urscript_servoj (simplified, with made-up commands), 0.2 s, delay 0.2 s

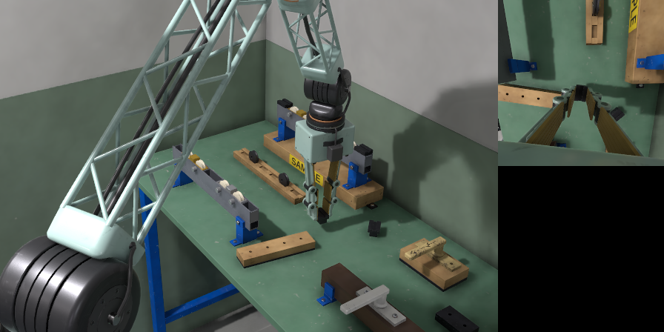R joints -13 51 97 0 32 -55, 833 190 70, 1 1 -100, 93 -38 1, 28. Torso joints 195. Base. Camera -284 -630 991, 62 60 -50, 69 -72 0
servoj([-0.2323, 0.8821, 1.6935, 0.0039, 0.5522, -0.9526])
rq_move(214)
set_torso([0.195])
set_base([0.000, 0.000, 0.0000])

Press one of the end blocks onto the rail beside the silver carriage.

servoj([-0.3107, 0.7788, 1.8160, -0.0021, 0.5509, -0.9489])
rq_move(255)
set_base([0.000, 0.000, 0.0002])
